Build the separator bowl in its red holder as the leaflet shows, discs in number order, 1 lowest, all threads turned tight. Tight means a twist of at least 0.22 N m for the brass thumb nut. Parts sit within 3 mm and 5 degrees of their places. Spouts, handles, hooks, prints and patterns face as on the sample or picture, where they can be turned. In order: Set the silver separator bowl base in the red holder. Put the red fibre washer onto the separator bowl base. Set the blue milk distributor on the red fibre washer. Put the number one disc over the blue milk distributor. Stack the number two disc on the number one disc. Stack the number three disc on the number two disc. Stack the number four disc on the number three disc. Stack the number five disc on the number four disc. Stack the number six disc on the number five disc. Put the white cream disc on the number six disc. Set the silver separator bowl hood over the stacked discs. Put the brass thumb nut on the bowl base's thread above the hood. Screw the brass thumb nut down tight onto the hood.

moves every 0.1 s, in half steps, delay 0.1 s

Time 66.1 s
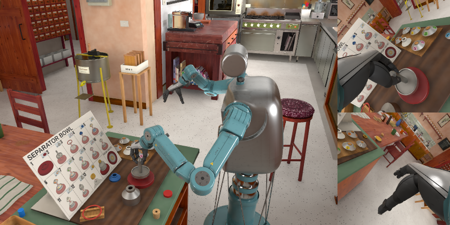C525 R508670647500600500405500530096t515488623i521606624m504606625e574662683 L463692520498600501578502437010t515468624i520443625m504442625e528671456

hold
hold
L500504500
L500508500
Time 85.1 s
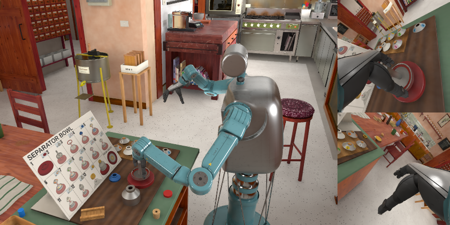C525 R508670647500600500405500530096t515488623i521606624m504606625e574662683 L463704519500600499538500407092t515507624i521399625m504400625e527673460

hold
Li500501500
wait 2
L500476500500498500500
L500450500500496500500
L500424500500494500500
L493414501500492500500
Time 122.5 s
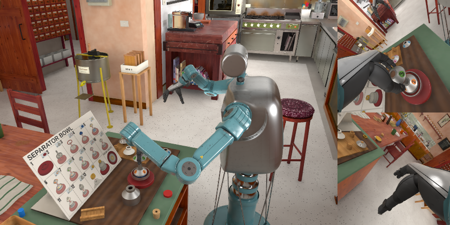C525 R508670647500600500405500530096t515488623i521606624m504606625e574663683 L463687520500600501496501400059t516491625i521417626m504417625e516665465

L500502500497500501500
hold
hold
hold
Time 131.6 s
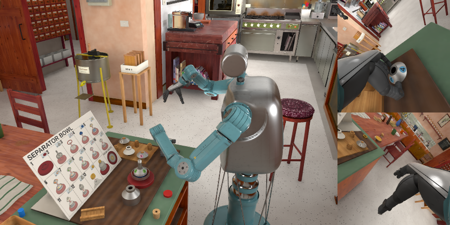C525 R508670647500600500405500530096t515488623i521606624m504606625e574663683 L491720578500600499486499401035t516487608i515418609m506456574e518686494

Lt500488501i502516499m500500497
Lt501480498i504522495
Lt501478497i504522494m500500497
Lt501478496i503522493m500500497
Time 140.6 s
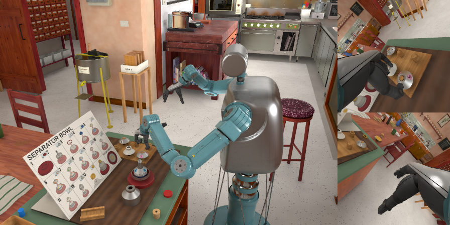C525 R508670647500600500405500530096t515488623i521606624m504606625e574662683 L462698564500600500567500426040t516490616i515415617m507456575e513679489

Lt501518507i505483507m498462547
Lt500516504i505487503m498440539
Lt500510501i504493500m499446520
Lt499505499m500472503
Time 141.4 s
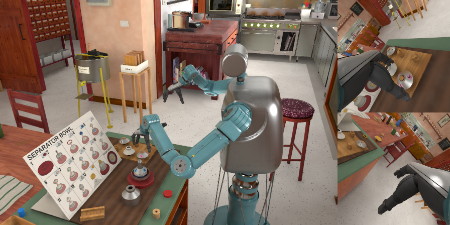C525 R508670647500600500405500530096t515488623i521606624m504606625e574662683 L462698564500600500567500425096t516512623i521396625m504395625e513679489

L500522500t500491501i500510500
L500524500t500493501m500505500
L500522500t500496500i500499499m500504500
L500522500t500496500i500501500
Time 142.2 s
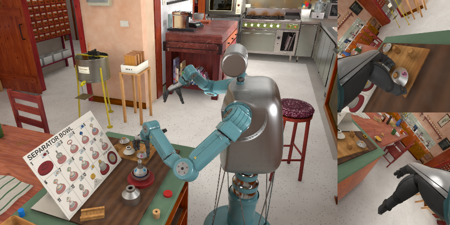C525 R508670647500600500405500530096t515488623i521606624m504606625e574662683 L462708563500600500567500426072t515496625i521411626m504408625e516682489

L500520500t501482499i500510500m500507499
Lt500502499i500498499m500499500
Li500496500
Lt499510500i500494500
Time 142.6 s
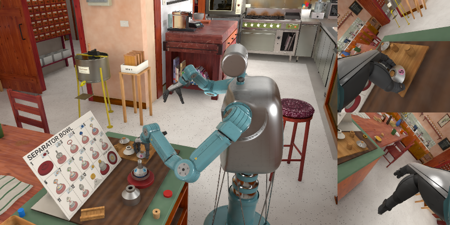C525 R508669647500600500405500530096t515488623i521606624m504606625e574662683 L462711563500600500567500425063t515491625i521413625m504412625e517683488

hold
Lt500495500i500504500m500505500
Lt500494500i500506500
Lt500491500i500504500m500505500
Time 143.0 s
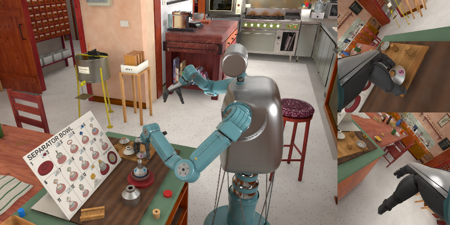C525 R508670647500600500405500530096t515488623i521606624m504606625e574662683 L462711564500600500567500425070t515496625i521411626m504411625e517683488

Lt500497500i500504500m500505500
Lt500497500i500504500
Lt500500499i500501500m500501500
Lt500495500i500502500
hold
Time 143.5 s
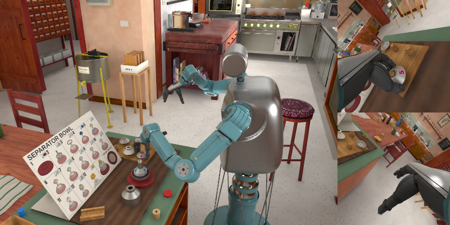C525 R508670647500600500405500530096t515488623i521606624m504606625e574662683 L462711564500600500567500425061t515491625i521416626m504416625e517683488

Lt500493500i500504500m500503500
hold
Lm500504500
Li500505500
hold
L500488500500502500500i500504500
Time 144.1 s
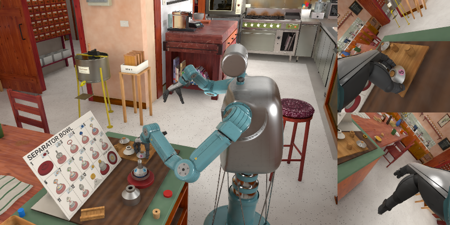C525 R508670647500600500405500530096t515488623i521606624m504606625e574662683 L462711564500600500567500425059t515490625i521416626m504416626e517683488

L500468500500508500500
L499444497500516500500
L501422494500524500500
L500412482500528500500
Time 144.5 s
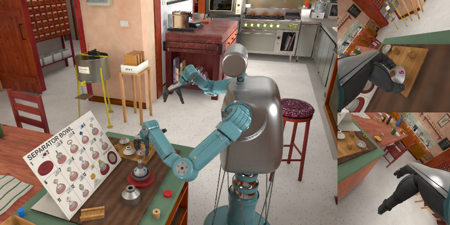C525 R508670647500600500405500530096t515488623i521606624m504606625e574662683 L462704563500600500562500422059t515490625i521416626m504416626e515681488

L500414464500530500500
L499428448501532498500
L500448437501534498500
L500468424500534500500
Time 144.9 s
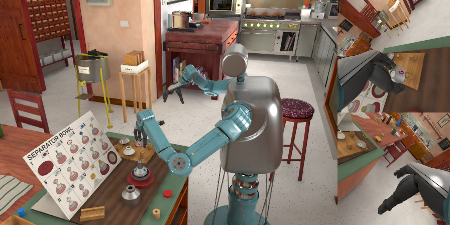C525 R508670647500600500405500530096t515488623i521606624m504606625e574662683 L462687556500600500543500410059t515490625i521416626m504416626e509672484

L499484412500532500500
L501494404498530499500
L501498404498530499500
L499504412500528500500
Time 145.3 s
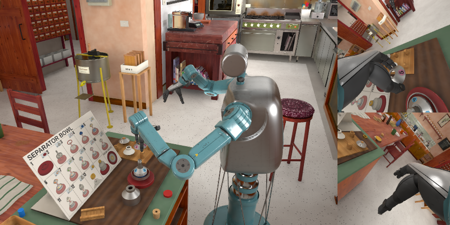C525 R508670647500600500405500530096t515488623i521606624m504606625e574662683 L463682538500600500520500402059t515490625i521416626m504416626e512667473

L499512426501526498500
L501520445498522499500
L502528465498516499500
L500528482500510500500
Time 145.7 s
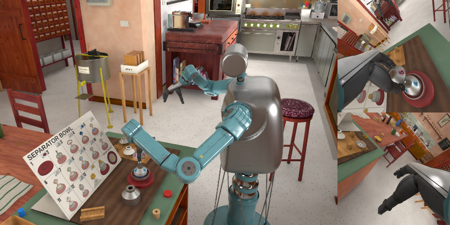C525 R508670647500600500405500530096t515488623i521606624m504606625e574662683 L463685521500600500499500400059t515490625i521416626m504416626e516665465

hold
L500504500498500499500
hold
hold
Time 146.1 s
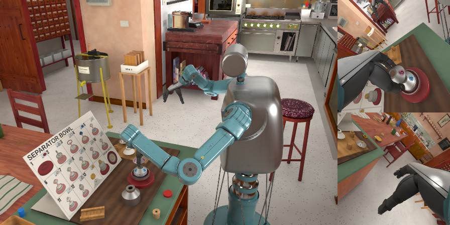C525 R508670647500600500405500530096t515488623i521606624m504606625e574662683 L463688520500600500497500400059t515490625i521416626m504416626e516666465

hold
hold
Lt501493500
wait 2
L500500500500506500500
L500500500502514501500
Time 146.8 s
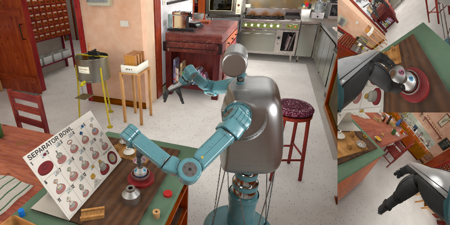C525 R508670647500600500405500530096t515488623i521606624m504606625e574662683 L463688520500600500496500400059t515490625i521416626m504416626e516666465

L501502498502516501500
L499502497500516500500
L498504499500514500500
L500508500500510500500
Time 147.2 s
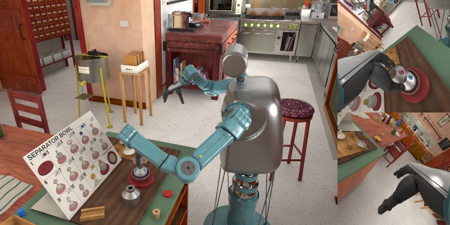C525 R508670647500600500405500530096t515488623i521606624m504606625e574662683 L463688519500600500485501401059t515490625i521416626m504416626e515665466

L500512500
L500516500
L500522500
L500528500
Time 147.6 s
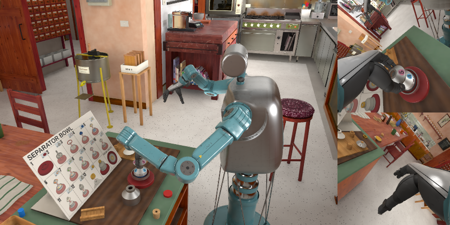C525 R508670647500600500405500530096t515488623i521606624m504606625e574662683 L463691519500600501481501402059t515490625i521416626m504416626e515666467

L500536500
L500542500
L501536498
L500524500499502502500
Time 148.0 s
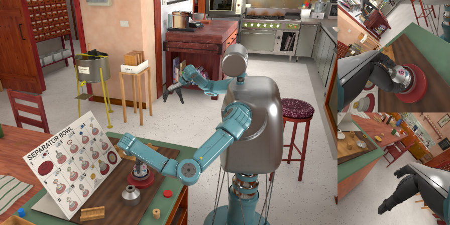C525 R508670647500600500405500530096t515488623i521606624m504606625e574662683 L463699519500600501481501402059t515490625i521416626m504416626e516668467

L500512500
L500504500500500500500
hold
hold
Lt500497500i500502500m500502500
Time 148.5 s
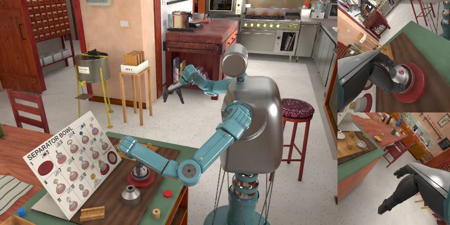C525 R508670647500600500405500530096t515488623i521606624m504606625e574662683 L463702519500600500481500402059t515490625i521416626m504416626e517670467

Lt500499500i500501500m500501500
L500500500500498500500t500501500i500499500m500499500
L500498500t500502500i500498500m500498500
L500496500500498500500t500502500i500497500m500497500
L500490500500498500500t500503500i500497500m500497500
L500474500500492500500t500505500i500495500m500494500
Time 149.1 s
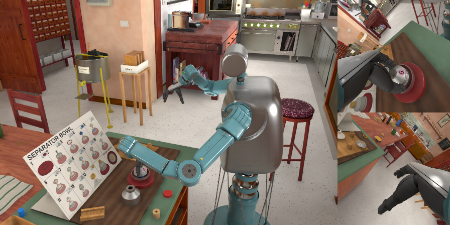C525 R508670647500600500405500530096t515488623i521606624m504606625e574662683 L463701519500600500482500402063t515492625i521414626m504414626e517669467

L500452500500486500500
L500428500500478500500m500497500
L498414504500474500500
L491422527500472500500
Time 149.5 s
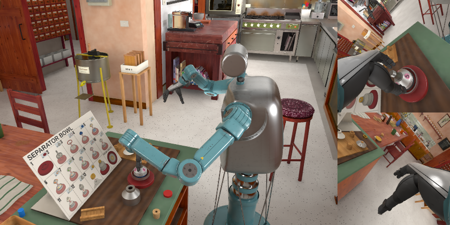C525 R508670647500600500405500530096t515488623i521606624m504606625e574662683 L463689519500600500495500400072t515497625i521410626m504409626e516665465

L481444551500470500500
L474472570500468500500
L471492580500466500500
L469506588500466500500
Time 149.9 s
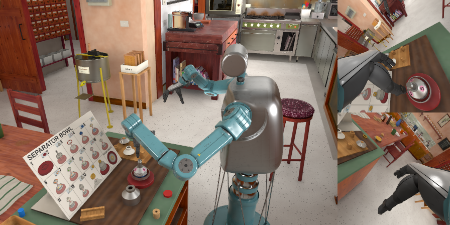C525 R508670647500600500405500530096t515488623i521606624m504606625e574662683 L459679529500600500515500401072t515497625i521410626m504409626e512664470

L467512593502468501500
L465514597502468501500
L464514598502468501500
L465514597500470500500
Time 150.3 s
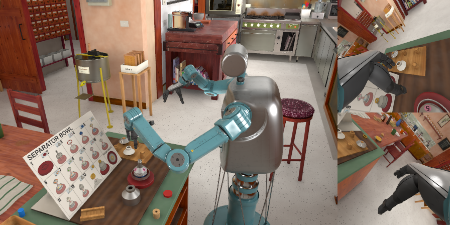C525 R508670647500600500405500530096t515488623i521606624m504606625e574662683 L452681548500600500539500408072t515497625i521410626m504409626e506665483

L465514597500470500500
L465514597501470503500
L465516597501470503500
L465516597499468502500
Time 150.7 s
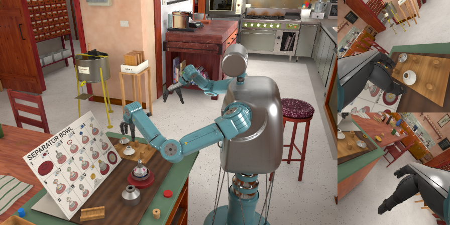C525 R508670647500600500405500530096t515488623i521606624m504606625e574662683 L444683569500600500558500419072t515497625i521410626m504409626e501664501

L465516597499468502500
L468516587499468502500
L472518573502468501500
L477532564502470501500
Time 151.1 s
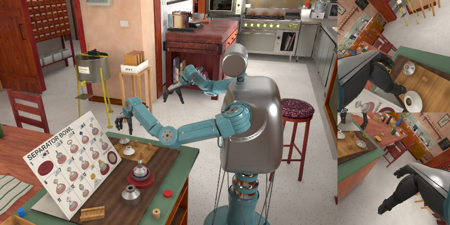C525 R508670647500600500405500530096t515488623i521606624m504606625e574662683 L437686589500600499576499435072t515497625i521410626m504409626e500658521

L478548556500476500500
L487552536499482502500e512482547
L495546515499486502500e506494519
L497530501e503502504
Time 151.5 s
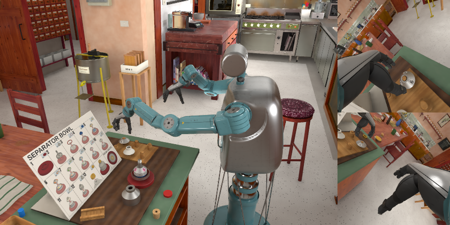C525 R508670647500600500405500530096t515488623i521606624m504606625e574662683 L432694601500600500586500450072t515497625i521409626m504409626e503653536

L498510499502496501500
hold
L500502500500500500500
hold
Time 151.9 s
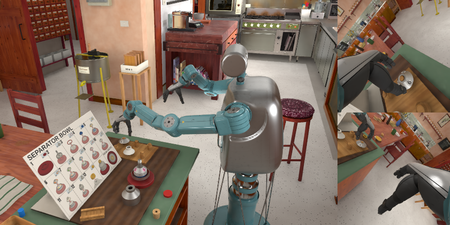C525 R508670647500600500405500530096t515488623i521606624m504606625e574662683 L432698601499600500589501453072t515497625i521409626m504409626e503653537

hold
hold
L500520500
L502540501e504504502
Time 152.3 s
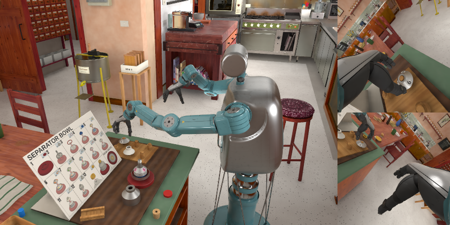C525 R508670647500600500405500530096t515488623i521606624m504606625e574662683 L432698601500600500588500453072t515497625i521409626m504409626e503653537

L502548501e503504504
L499542497e502504505
L500536500e504504506
L500526500e504502506
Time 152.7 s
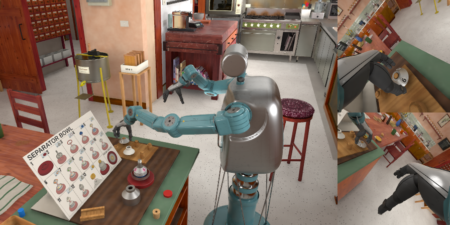C525 R508670647500600500405500530096t515488623i521606624m504606625e574662683 L432707601500600500588500453072t515497625i521409626m504409626e504654538

L500514500e502500505
Le501500503
hold
hold
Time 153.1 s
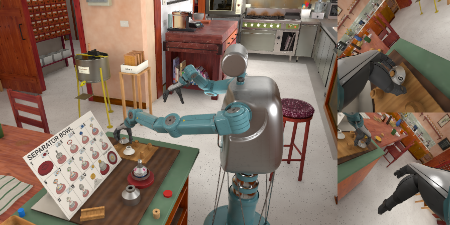C525 R508669647500600500405500530096t515488623i521606624m504606625e574662683 L432711601500600500588500453072t515497625i521409626m504409626e505654539

Lt500498500i500501500m500503500
Lt500496500i500503500m500505500
hold
Lt500496500i500503500m500505500
Lt500496500i500504500m500504500
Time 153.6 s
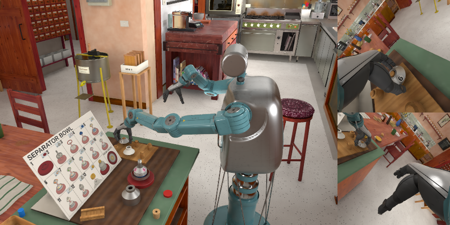C525 R508670647500600500405500530096t515488623i521606624m504606625e574662683 L432711601500600500588500453067t515494625i521412626m504413626e505654539

hold
Lt500497500i500504500
Lt500499500i500499500
Lt500495500i500502500m500503499
hold
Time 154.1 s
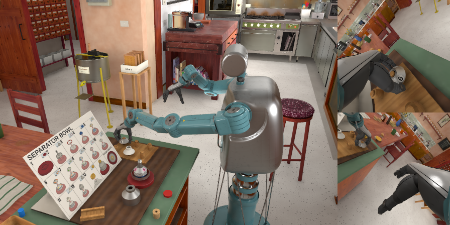C525 R508670647500600500405500530096t515488623i521606624m504606625e574662683 L432711601500600500588500453060t515491625i521416626m504416626e505654539

Lt500494500i500503500m500504500
Lt500494500i500503500m500504500
hold
hold
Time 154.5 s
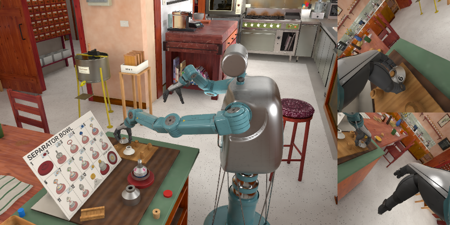C525 R508670647500600500405500530096t515488623i521606624m504606625e574662683 L432711601500600500588500453059t516491625i521416626m504417626e505654539

L500478500500504500500e490488488
L500452500500508500500e480476477
L503424495500514500500
L506410487500518500500
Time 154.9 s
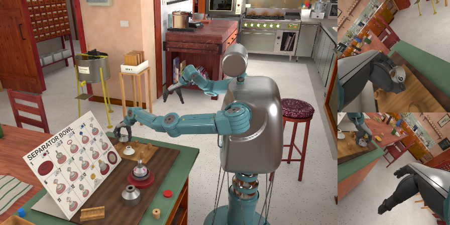C525 R508670647500600500405500530096t515488623i521606624m504606625e574662683 L432706601499600500587501451059t516491625i521417626m504417626e503652536

L512408468500518500500
L520418447499520497500
L526440426499524497500
L530462414501528498500
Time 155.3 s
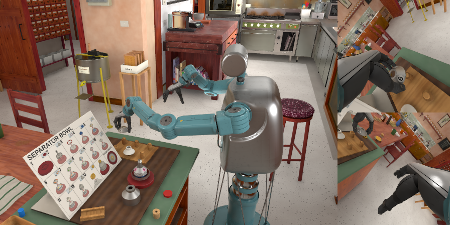C525 R508670647500600500405500530096t515488623i521606624m504606625e574662683 L435687595499600500579500439059t516491625i521417626m504417626e497648522

L534484405501526498500
L536494402500524500500
L537500400498520499500
L535502399499520497500
